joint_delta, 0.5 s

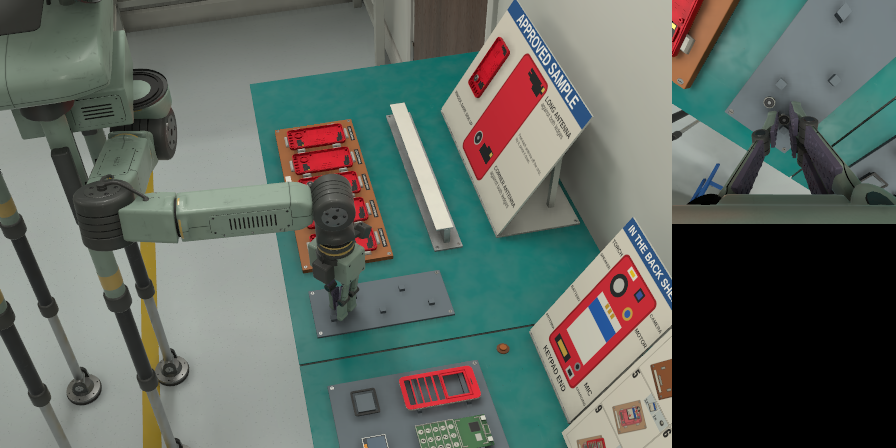R joints 103 107 -88 99 -73 89 -45, 542 -403 31, 0 0 -100, 66 -75 0, 13. Torso joints 550. Base. Camera 423 -1399 1203, 9 71 -70, 98 -17 -5

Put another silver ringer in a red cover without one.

R514514560648541495528496
